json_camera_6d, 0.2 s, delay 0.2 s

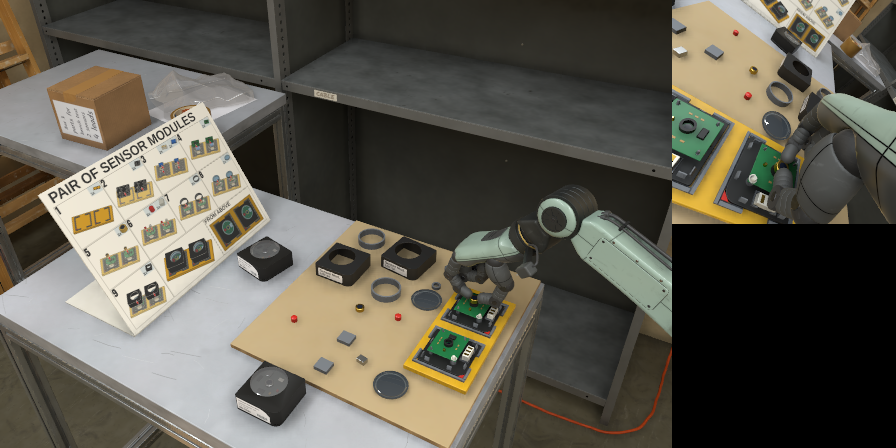R 251 136 1148, 3 82 58, -78 -34 53, 2, tips 22 40 128, 24 69 131, 8 54 76, -13 52 67. Base. Camera 829, -3 -82 -58
{"arm": {"position": [0.251, 0.136, 1.148], "rotation": [-0.631, 0.464, -0.622, -0.775, -0.341, 0.532], "gripper": 0.002, "thumb": [0.022, 0.040, 0.128], "index": [0.024, 0.069, 0.131], "middle": [0.008, 0.054, 0.076], "ring": [-0.013, 0.052, 0.067]}, "base": [0.000, 0.000, 0.000]}

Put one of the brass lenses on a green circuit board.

{"arm": {"position": [0.253, 0.139, 1.149], "rotation": [-0.915, 0.258, -0.309, -0.401, -0.516, 0.757], "gripper": 0.000, "thumb": [0.024, 0.051, 0.123], "index": [0.026, 0.059, 0.126], "middle": [0.008, 0.054, 0.076], "ring": [-0.013, 0.051, 0.068]}, "base": [0.000, 0.000, 0.000]}
